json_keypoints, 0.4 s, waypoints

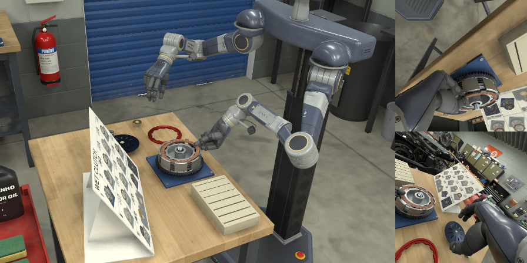R 512 -206 186, 26 17 -95, 79 52 31, 60, tips 15 10 125, 24 84 125, 6 84 126, -10 40 66, -22 39 59. L 467 18 80, 98 -16 -12, 14 15 98, 0, tips 15 -41 124, 17 -53 125, 6 -45 63, -10 -43 56, -22 -42 51. Base. Camera 1232 1084 950, -49 -69 -53, -83 55 5
{"right": {"points": [481.4, -226.7, 300.6, 480.6, -227.1, 174.2, 543.8, -185.4, 198.7], "thumb": [15.0, 9.6, 124.8], "index": [23.9, 84.4, 125.3], "middle": [6.2, 83.8, 125.6], "ring": [-9.6, 40.4, 66.1], "little": [-21.5, 39.4, 59.4]}, "left": {"points": [349.8, 36.9, 94.1, 468.8, 19.1, 89.4, 465.9, 16.1, 69.9], "thumb": [14.7, -40.7, 123.9], "index": [16.9, -53.0, 125.3], "middle": [6.3, -44.8, 62.8], "ring": [-10.2, -42.7, 55.8], "little": [-21.9, -41.7, 51.1]}, "base": [0.0, 0.0, 0.000]}

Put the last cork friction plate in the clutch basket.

{"right": {"points": [481.6, -226.8, 300.6, 480.6, -227.5, 174.1, 544.0, -185.6, 198.6], "thumb": [15.1, 9.3, 124.8], "index": [23.8, 84.5, 125.3], "middle": [6.2, 83.9, 125.6], "ring": [-9.6, 40.6, 65.8], "little": [-21.4, 39.3, 59.4]}, "left": {"points": [350.0, 36.6, 87.7, 469.0, 18.8, 83.2, 466.1, 15.8, 63.6], "thumb": [20.7, -60.7, 115.9], "index": [20.3, -32.3, 115.7], "middle": [6.3, -44.8, 62.7], "ring": [-10.6, -42.2, 56.2], "little": [-21.3, -40.9, 51.4]}, "base": [0.1, 0.1, 0.000]}
